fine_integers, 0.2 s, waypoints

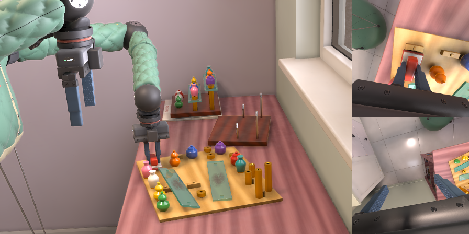R 524 -526 1179, 0 0 -100, 0 100 0, 110. L 572 117 801, 0 0 -100, 98 21 0, 21. Base. Camera 755 -1461 1463, -6 95 -31, 100 4 -7
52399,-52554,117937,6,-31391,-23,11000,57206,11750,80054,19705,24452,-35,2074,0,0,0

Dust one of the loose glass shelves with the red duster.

52387,-52554,117953,5,-31393,-23,11000,57161,11707,81836,19694,24438,-34,1299,4,-10,0
